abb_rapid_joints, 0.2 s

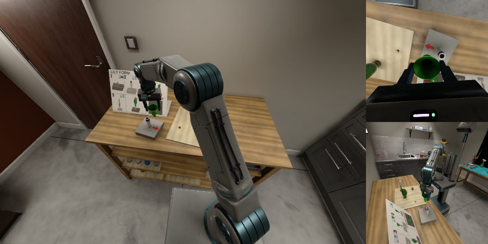R joints -33 37 9 75 -6 68 33, 530 371 1021, 1 0 -100, -17 99 0, 58. Torso joints 511. Camera 2 157 1520, 66 6 -75, 9 -100 0
MoveAbsJ [-33.0,37.3,8.8,75.2,-6.0,67.6,32.6], vmax, fine, tool0;
g_MoveTo 58.1;
Set_torso [510.8];

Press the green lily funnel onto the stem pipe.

MoveAbsJ [-36.3,42.0,8.8,67.3,-6.4,70.6,35.2], vmax, fine, tool0;
g_MoveTo 46.1;
